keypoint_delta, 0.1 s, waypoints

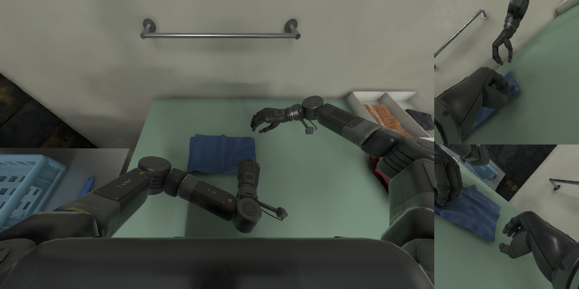R 187 520 421, -43 90 4, -90 -43 7, 24, tips 15 28 124, 21 66 125, 4 67 125, -13 67 122, -28 69 109. L 135 556 237, 11 86 50, -19 51 -84, 0, tips 16 -46 121, 20 -59 124, 4 -55 123, -13 -56 121, -27 -58 110. Base. Head 0 54. Camera 573, 0 84 55, 100 0 0

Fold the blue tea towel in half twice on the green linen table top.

R499500500506502500498499500t500500500i500500500m500499500r500500500l500499500 L502496512496509476496513478t502489496i500510497m500503500r500501500l500502500 B500500500 E496497
